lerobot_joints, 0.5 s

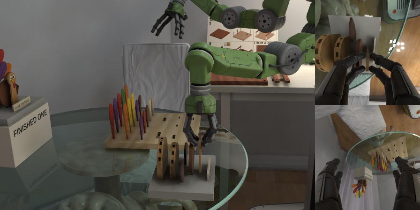R joints 44 15 63 45 104 -155 -92, 540 -439 331, 40 39 -83, -69 72 0, 126, tips 18 -74 147, 18 74 147, -18 74 147, -18 -74 147. L joints 23 -3 64 42 48 -131 13, 507 379 135, 0 0 -100, -98 20 0, 9, tips 18 12 147, 18 -12 147, -18 -13 146, -18 11 147. Torso joints 727. Base. Camera 687 1546 651, -4 -95 -32, -100 6 -3
{"right_j1.pos": 43.6, "right_j2.pos": 15.1, "right_j3.pos": 63.2, "right_j4.pos": 44.7, "right_j5.pos": 104.5, "right_j6.pos": -154.8, "right_j7.pos": -92.2, "right_grip.pos": 100, "right_thumb_x.pos": 18.4, "right_thumb_y.pos": -73.9, "right_thumb_z.pos": 146.7, "right_index_x.pos": 18.4, "right_index_y.pos": 73.7, "right_index_z.pos": 146.7, "right_middle_x.pos": -18.4, "right_middle_y.pos": 73.7, "right_middle_z.pos": 146.7, "right_ring_x.pos": -18.4, "right_ring_y.pos": -73.7, "right_ring_z.pos": 146.7, "left_j1.pos": 23.3, "left_j2.pos": -2.7, "left_j3.pos": 64.3, "left_j4.pos": 42.2, "left_j5.pos": 47.7, "left_j6.pos": -130.6, "left_j7.pos": 12.8, "left_grip.pos": 7, "left_thumb_x.pos": 18.1, "left_thumb_y.pos": 12.2, "left_thumb_z.pos": 146.6, "left_index_x.pos": 18.4, "left_index_y.pos": -12.3, "left_index_z.pos": 146.6, "left_middle_x.pos": -18.4, "left_middle_y.pos": -12.7, "left_middle_z.pos": 146.5, "left_ring_x.pos": -18.4, "left_ring_y.pos": 11.3, "left_ring_z.pos": 146.6, "t1.pos": 727.5, "forward.pos": 0.0, "left.pos": 0.0, "turn_left.pos": 0.0}

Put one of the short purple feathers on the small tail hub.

{"right_j1.pos": 43.6, "right_j2.pos": 14.9, "right_j3.pos": 62.7, "right_j4.pos": 45.2, "right_j5.pos": 104.1, "right_j6.pos": -154.5, "right_j7.pos": -92.6, "right_grip.pos": 100, "right_thumb_x.pos": 18.4, "right_thumb_y.pos": -73.8, "right_thumb_z.pos": 146.7, "right_index_x.pos": 18.4, "right_index_y.pos": 73.6, "right_index_z.pos": 146.7, "right_middle_x.pos": -18.4, "right_middle_y.pos": 73.6, "right_middle_z.pos": 146.7, "right_ring_x.pos": -18.4, "right_ring_y.pos": -73.6, "right_ring_z.pos": 146.7, "left_j1.pos": 23.0, "left_j2.pos": -2.9, "left_j3.pos": 67.6, "left_j4.pos": 42.8, "left_j5.pos": 52.1, "left_j6.pos": -137.0, "left_j7.pos": 17.5, "left_grip.pos": 15, "left_thumb_x.pos": 18.1, "left_thumb_y.pos": 17.4, "left_thumb_z.pos": 146.6, "left_index_x.pos": 18.4, "left_index_y.pos": -18.0, "left_index_z.pos": 146.6, "left_middle_x.pos": -18.4, "left_middle_y.pos": -17.7, "left_middle_z.pos": 146.4, "left_ring_x.pos": -18.4, "left_ring_y.pos": 17.5, "left_ring_z.pos": 146.7, "t1.pos": 730.4, "forward.pos": 0.0, "left.pos": 0.0, "turn_left.pos": 0.0}
